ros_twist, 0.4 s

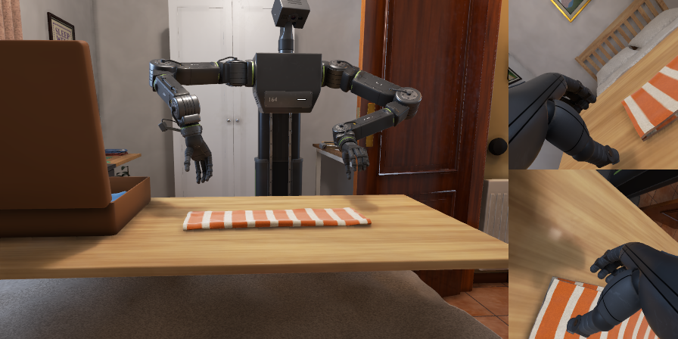R 507 -353 918, 62 -3 -78, -70 41 -58, 64, tips 13 1 104, 18 78 105, 3 78 105, -11 78 102, -23 78 91. L 485 139 913, 48 -3 -88, -87 5 -48, 64, tips 13 -1 104, 18 -78 105, 3 -78 105, -11 -78 103, -24 -79 90. Base. Camera 1530 -269 1090, -98 9 -15, 9 100 0

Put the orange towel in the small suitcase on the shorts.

right_twist: {linear: {x: -0.002, y: 0.006, z: 0.047}, angular: {x: 0.15, y: 0.04, z: -0.18}}
right_gripper: {position: 0.069}
right_thumb: {thumb_x: -0.001, thumb_y: -0.005, thumb_z: 0.000}
right_index: {index_x: 0.000, index_y: 0.003, index_z: 0.000}
right_middle: {middle_x: 0.000, middle_y: 0.003, middle_z: 0.000}
right_ring: {ring_x: 0.000, ring_y: 0.003, ring_z: 0.000}
right_little: {little_x: 0.000, little_y: 0.000, little_z: 0.000}
left_twist: {linear: {x: -0.014, y: 0.021, z: 0.051}, angular: {x: 0.01, y: 0.12, z: 0.00}}
left_gripper: {position: 0.070}
left_thumb: {thumb_x: 0.000, thumb_y: 0.003, thumb_z: 0.000}
left_index: {index_x: 0.000, index_y: -0.003, index_z: 0.000}
left_middle: {middle_x: 0.000, middle_y: -0.003, middle_z: 0.000}
left_ring: {ring_x: 0.000, ring_y: -0.002, ring_z: 0.000}
left_little: {little_x: 0.000, little_y: -0.002, little_z: -0.001}
cmd_vel: {linear: {x: 0.000, y: 0.000}, angular: {z: 0.000}}
